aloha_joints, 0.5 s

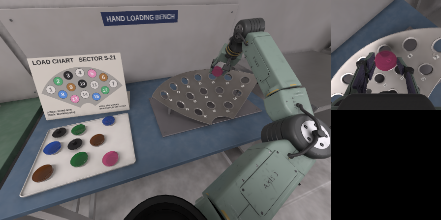R joints 63 99 -65 70 -94 83 -149, 877 -277 1040, 55 1 -83, -30 -93 -22, 56. Torso joints 599. Base. Head 0 42. Camera 239 0 1335, 74 0 -67, 0 -100 0
[1.095, 1.721, -1.139, 1.229, -1.648, 1.445, -2.608, 0.47, 0.599, 0.000, 0.000, 0.000, 0.002, 0.738]

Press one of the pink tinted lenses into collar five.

[1.063, 1.708, -1.159, 1.192, -1.664, 1.419, -2.620, 0.39, 0.599, 0.000, 0.000, 0.000, 0.003, 0.738]
